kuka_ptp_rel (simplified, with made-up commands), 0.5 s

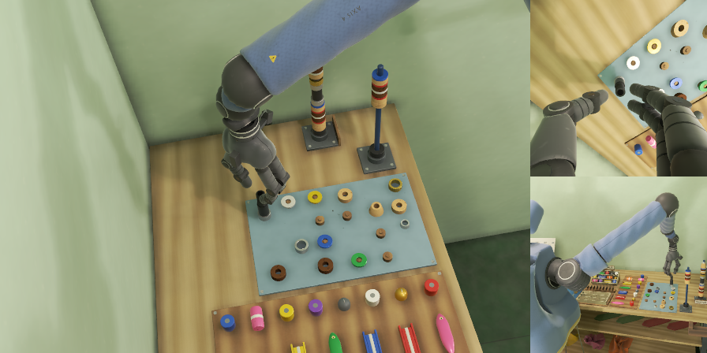R joints -45 137 15 89 -51 32 -17, 785 -606 113, -1 1 -100, -79 61 1, 34, tips 0 -29 177, 15 27 179, -15 27 178. Torso joints 569. Base. Camera 696 201 1220, 5 -60 -80, -99 6 -11

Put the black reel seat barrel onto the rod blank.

PTP_REL {A1 -4.32, A2 -0.72, A3 0.56, A4 -0.20, A5 3.05, A6 -2.85, A7 1.16}
GRIP(33.8)
